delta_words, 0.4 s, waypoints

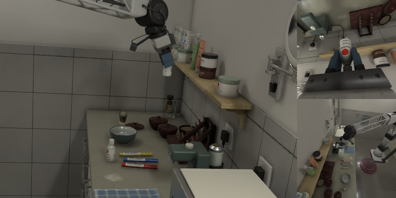R 97 290 1540, 41 91 6, -16 0 99, 30. Camera 713, 2 27 96, 100 -9 0

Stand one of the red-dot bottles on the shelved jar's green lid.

R right 128 up 53 near 38 tipaway 0 close 5
